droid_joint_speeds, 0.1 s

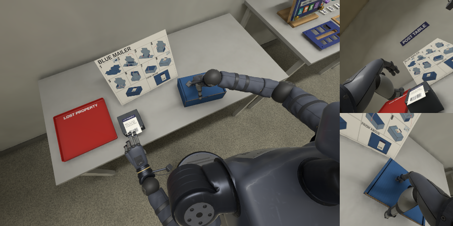R joints 54 14 -73 90 31 -85 66, 529 15 109, -18 -1 -98, 98 4 -18, 95, tips 15 -9 124, 24 100 126, 6 103 125, -10 40 66, -21 40 59. L joints -50 -2 28 124 -11 22 31, 315 390 168, 84 20 -50, -48 -12 -87, 44, tips 15 -18 124, 24 -76 125, 6 -77 125, -10 -40 66, -22 -39 59. Torso joints 764. Base. Camera 116 264 880, 37 -8 -92, -22 -98 -1

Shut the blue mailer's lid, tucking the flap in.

[0.21, 0.23, 0.21, 0.31, 0.38, -0.01, -0.49, 0.23, 0.001, 0.052, -0.001, -0.001, -0.023, 0.002, 0.001, -0.019, 0.004, 0.000, 0.000, 0.000, 0.000, 0.000, 0.000, 0.35, -0.05, -0.11, -0.73, -0.07, 0.43, -0.19, 0.63, 0.000, 0.000, 0.000, 0.000, 0.021, 0.000, 0.000, 0.022, 0.000, 0.000, 0.000, 0.000, 0.000, 0.000, 0.000, 0.002, 0.000, 0.000, 0.00]
